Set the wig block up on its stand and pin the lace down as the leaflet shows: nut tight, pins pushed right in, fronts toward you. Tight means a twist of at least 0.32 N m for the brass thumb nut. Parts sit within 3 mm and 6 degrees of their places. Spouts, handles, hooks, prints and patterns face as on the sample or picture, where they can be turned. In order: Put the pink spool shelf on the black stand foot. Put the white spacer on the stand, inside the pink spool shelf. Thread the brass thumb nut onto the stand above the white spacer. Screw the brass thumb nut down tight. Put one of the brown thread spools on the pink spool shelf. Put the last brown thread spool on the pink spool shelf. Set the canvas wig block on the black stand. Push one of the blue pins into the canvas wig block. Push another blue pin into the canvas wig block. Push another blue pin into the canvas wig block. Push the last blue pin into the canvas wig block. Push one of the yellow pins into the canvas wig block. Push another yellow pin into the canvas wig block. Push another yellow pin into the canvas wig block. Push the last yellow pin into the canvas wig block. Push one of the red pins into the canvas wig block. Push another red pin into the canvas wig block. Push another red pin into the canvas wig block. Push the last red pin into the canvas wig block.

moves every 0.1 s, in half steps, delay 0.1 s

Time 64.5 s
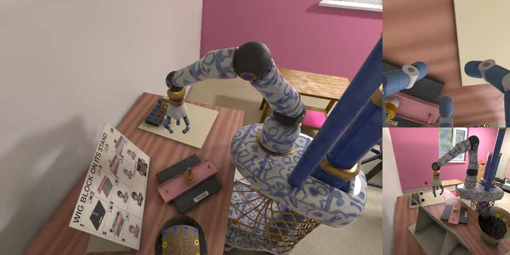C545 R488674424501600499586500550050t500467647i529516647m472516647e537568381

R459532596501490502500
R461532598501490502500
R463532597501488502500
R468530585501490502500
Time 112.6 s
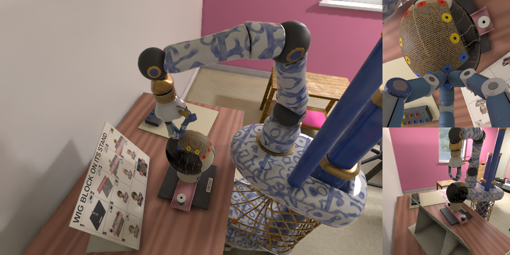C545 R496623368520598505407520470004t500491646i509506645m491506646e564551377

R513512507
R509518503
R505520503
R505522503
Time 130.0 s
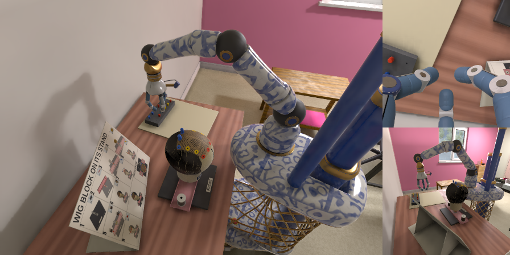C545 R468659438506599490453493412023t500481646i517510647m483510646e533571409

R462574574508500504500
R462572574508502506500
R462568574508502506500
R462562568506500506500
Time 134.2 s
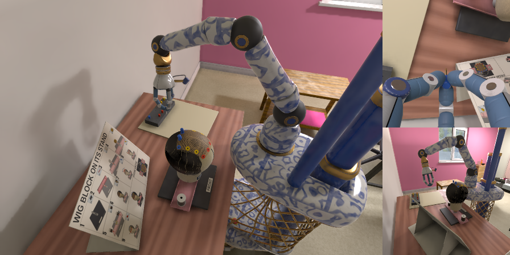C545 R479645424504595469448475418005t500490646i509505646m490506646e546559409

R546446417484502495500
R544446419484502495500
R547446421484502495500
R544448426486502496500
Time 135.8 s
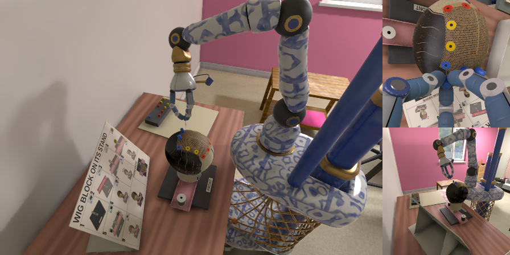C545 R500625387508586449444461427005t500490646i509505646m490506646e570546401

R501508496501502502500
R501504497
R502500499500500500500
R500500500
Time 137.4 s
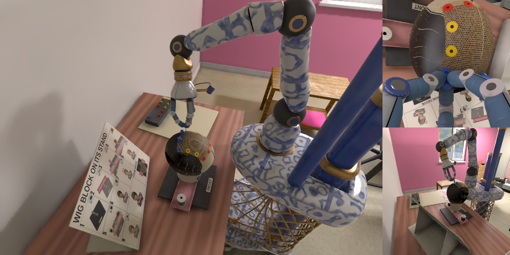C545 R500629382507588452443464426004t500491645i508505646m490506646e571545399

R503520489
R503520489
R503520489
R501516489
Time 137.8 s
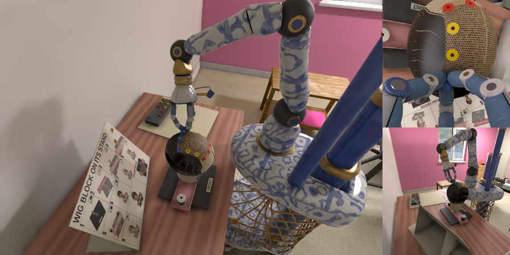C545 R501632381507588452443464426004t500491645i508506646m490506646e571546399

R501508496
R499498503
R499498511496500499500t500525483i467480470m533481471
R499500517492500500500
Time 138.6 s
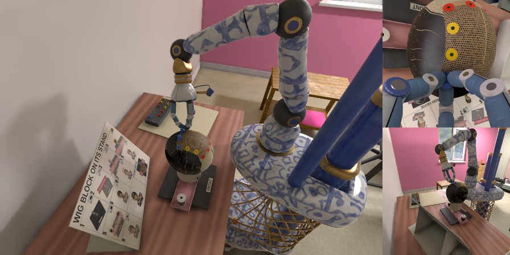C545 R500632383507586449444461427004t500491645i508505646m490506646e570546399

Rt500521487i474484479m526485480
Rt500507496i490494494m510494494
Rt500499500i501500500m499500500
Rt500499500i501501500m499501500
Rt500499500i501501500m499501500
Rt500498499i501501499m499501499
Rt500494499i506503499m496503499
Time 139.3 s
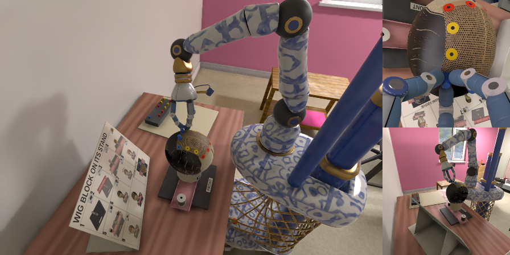C545 R500631383507586449444461427010t500488646i511507647m488507647e570546400

Rt500493500m495503500
R500498500t500495501m496502501
R499492504i502501501
R498484513
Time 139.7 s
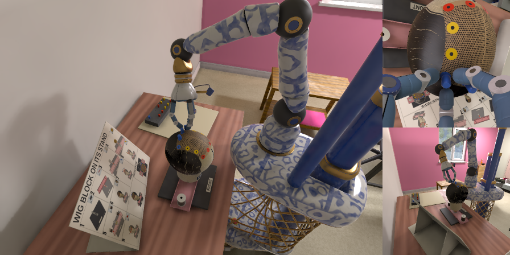C545 R500631383507586449444461427021t500482646i516509646m484510646e570546400

R491482526502500499500
R481488539504500501500
R468498560509500501500
R458510576511500501500
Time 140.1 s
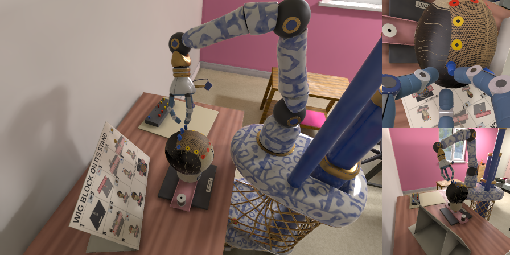C545 R497628390506587451444463426022t500481646i516510647m483510647e566547401

R452526582513500502500
R448542583515500502500
R450554574515500502500
R450564570516500504500
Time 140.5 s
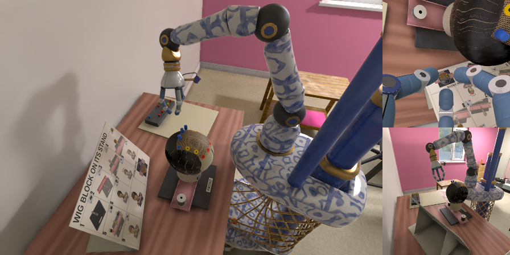C545 R488633406506591459444469423022t500481646i516510647m483510647e557552404

R451572565518500503500
R450574563518500503500e442544509
R450574563516500505500e442548509
R450574563516502505500
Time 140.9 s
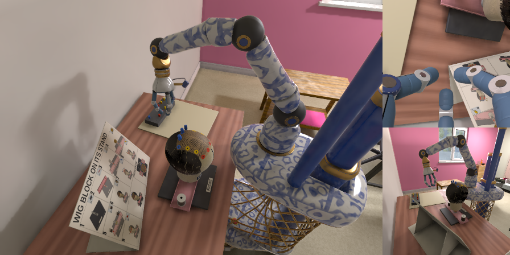C545 R476651423505596471445478419022t500481646i516510647m483510647e540564409

R453572565518502503500
R451574565518500503500
R449572566516500504500
R450570568516500505500
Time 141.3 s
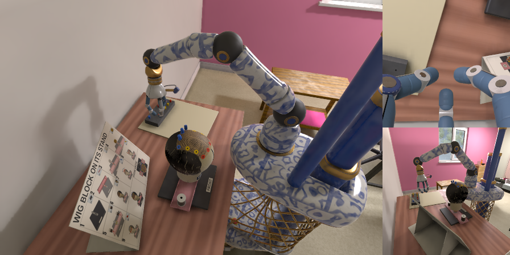C545 R466665436504598481445486418022t500481646i516510647m483510647e531574412

R448568568516500505500
R450564568516502504500
R453558565516502504500
R461548556514500504500
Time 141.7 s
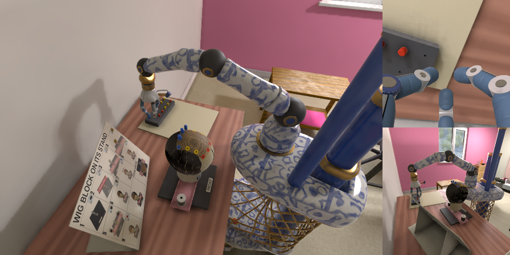C545 R455680451502600492445494417022t500481646i516510647m483510647e522592419

R474540537509500503500
R484536522
R490530509
R497524503
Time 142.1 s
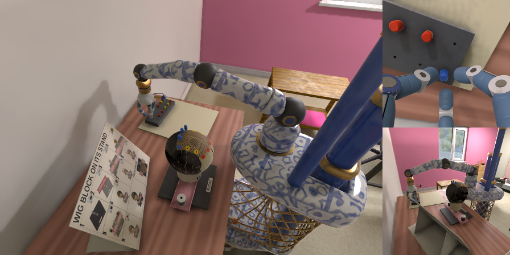C545 R449689460501600498445499417022t500481646i516510647m483510647e519607425

R500514500
hold
hold
hold
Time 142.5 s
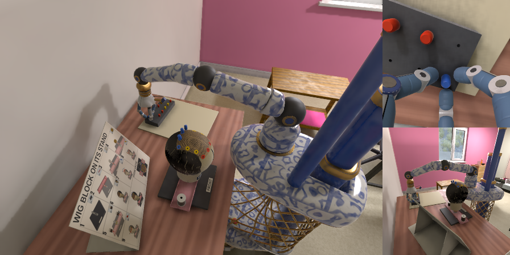C545 R449693461500600498445499417022t500481646i516510647m483510647e518609425

Rt500504500i495497500m505497500
hold
Rt500505500
Rt500504500i495497499m505497499
Rt500504500i495497500m505497500
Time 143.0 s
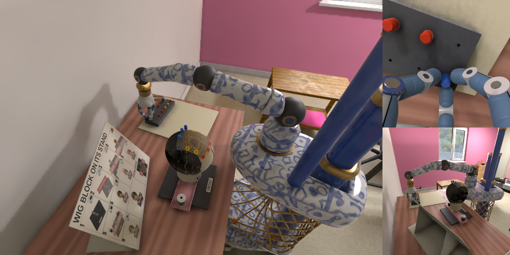C545 R449693461500600498445499417013t500485646i512507647m487507647e518608425

Rt500505500
Rt500504498i495497497m505497497
R501498502t500511494i485491490m515492490
R501490502t500518488i476486481m523487481
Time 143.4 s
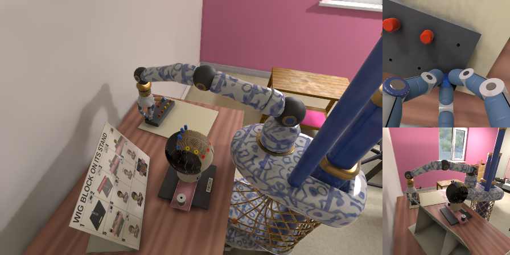C545 R449693461500600498445499417008t500488647i510506648m489506648e518608425

R500478500t500520488i475486480m525486481
R501466497t500519488
R504460492502500499500m523486482
R513460475504502499500
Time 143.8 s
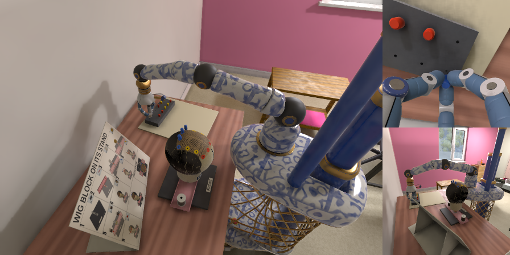C545 R449688461500600498445499417005t500489646i509505646m491505646e519606425

R522462456505506496500e506438446
R529454437506508494500
R531448424508510491500
R532442415510510491500
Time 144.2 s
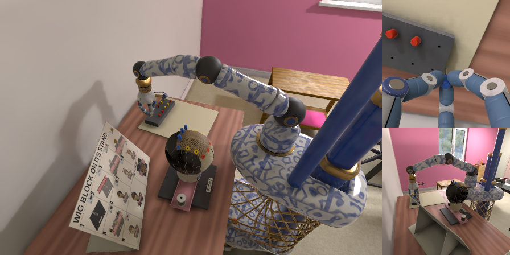C545 R454678450503600503441504419005t500489646i509505646m491505646e522589410

R529440411510510493500
R525438411510510493500
R522438409510510491500
R518440411510510491500
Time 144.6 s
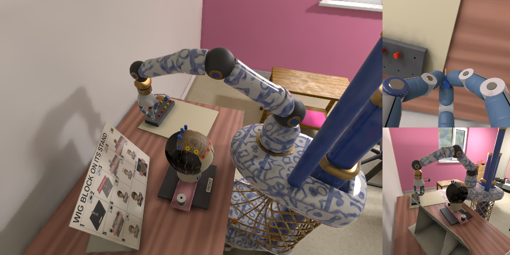C545 R460666434507599510436512424005t500489646i509505646m491505646e527579398

R516438409512510490500
R513438408512510492500
R512438409510510493500e516492445
R512440410510510493500
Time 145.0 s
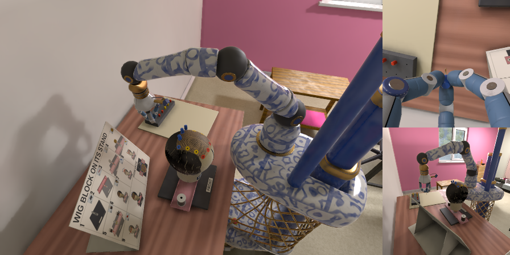C545 R464651412515597518431523431005t500489646i509505646m491505646e533572382

R510440409510510493500
R512440410510510493500
R516442409513510494500
R520446408513510494500
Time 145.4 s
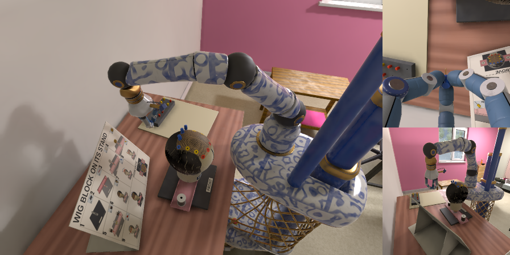C545 R467640395520595524428531438005t500489645i509505646m491505646e535573375

R526450406511510495500
R533456410511508495500
R544460411511508495500
R556468416511510495500
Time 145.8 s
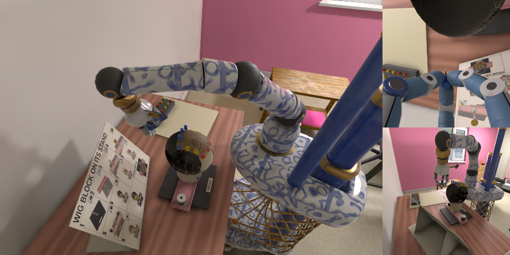C545 R474627372526591532425540447005t500489645i509505646m491505646e539574365

R562476424511510495500
R561484439509508495500e534492462
R553494454507506496500e532490469
R537502476505504496500
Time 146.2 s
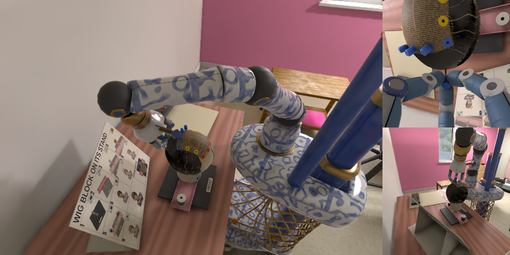C545 R486623358530588537423545454005t500489645i509505646m491505646e545572359

R521506494
R508506500
hold
hold
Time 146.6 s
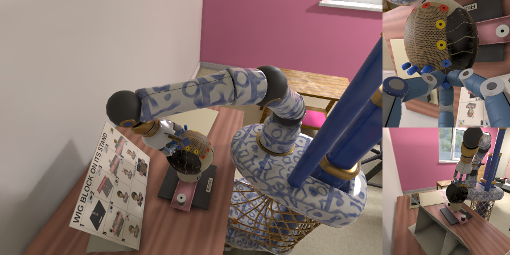C545 R491623355532587539423547457005t500489645i509505646m491505646e549570356

hold
R501504504
R502508506499502498500
R502512508497502499500t500518489i475487480m522485482
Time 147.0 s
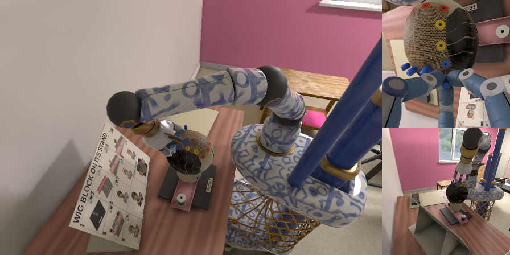C545 R491624356533586538423548457005t500489645i509505646m491505646e548570356

R502514508497502499500
R504512505
R503508503
R503504501
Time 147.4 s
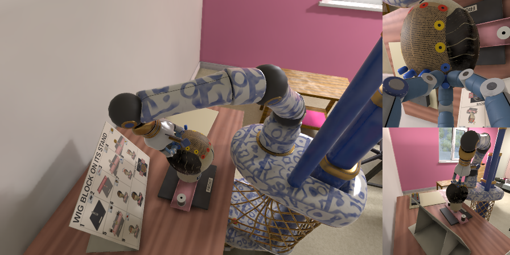C545 R492627357534587537423548458005t500489646i508505646m491505646e549570357

hold
hold
R503500503498500501500t500522486i472485477m527484478
R507502508t500525483i469483472m530482473
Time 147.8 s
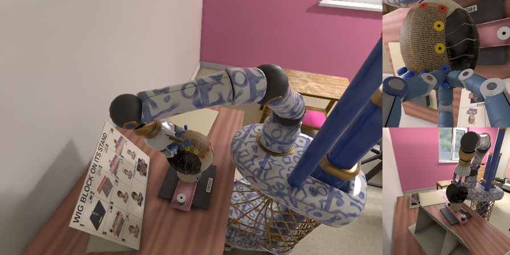C545 R492627357534587537423548457005t500489646i508505646m491505646e549570357

R508502512496500501500i468483471m531482473
R508504512495500504500
R508506512m531481472
R507508510498500501500
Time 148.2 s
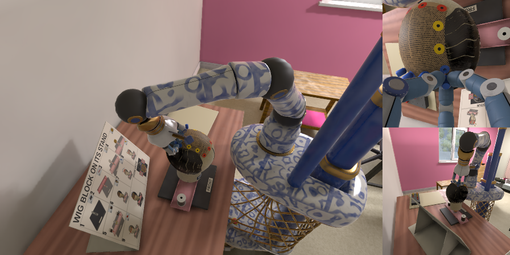C545 R494628359532588534422545456004t500490645i508505646m491505646e552566359

R507512508498500501500
R507516508
R507518508
R507520508
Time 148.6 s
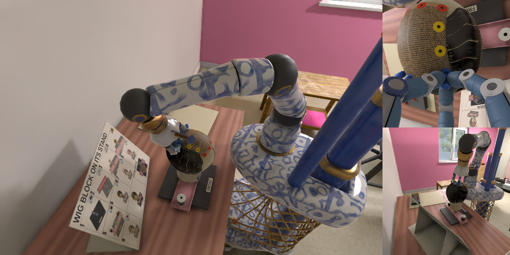C545 R495630360531589533422544456004t500490645i508505645m491505645e553565359

R507518508
R507518508
R507518508
R507518508
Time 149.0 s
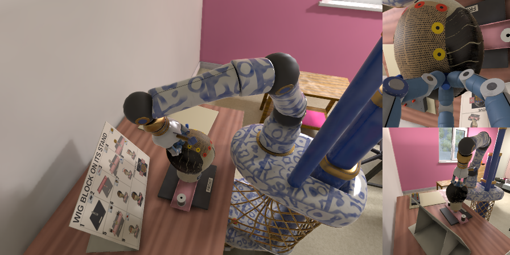C545 R496632361531589533422544456004t500490645i508505645m491505645e554564360

R501508504t500525483i469481472m532482472
R495498497501500498500
R491498490505500496500
R491500486507500496500
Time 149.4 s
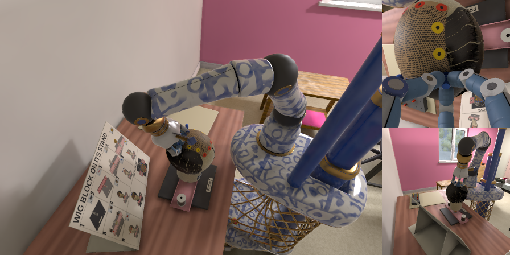C545 R495632361533588535423546456004t500490645i508505646m491505645e552566359

R495500489
R497498497502500499500
hold
R500498500
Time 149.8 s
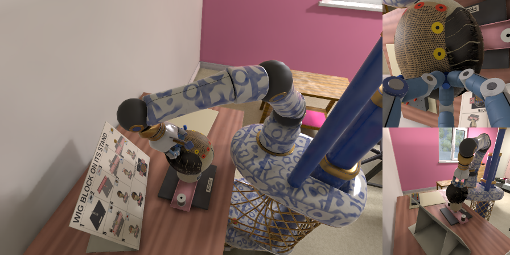C545 R494632359534587537423548457004t500490645i508505646m491505645e551568358

R500500500
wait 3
R500498500t500522486i472484476m527484477
Rt500509495i487493492m513492492
Rt500499500i500500501m500500501
Rt500499500i501500500m499500500
Rt500499500i501501500m499501500
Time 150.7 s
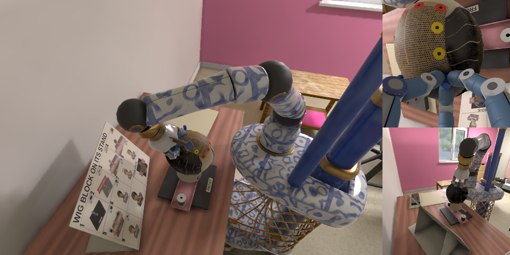C545 R494632359534587537423548457006t500488645i509505646m490505646e551568357

Rt500499499i501501499m499501499
Rt500496499i504502499m496502499
R500498500t500494500i506504500m495503500
R499490496t500495501
R494484494i503502501
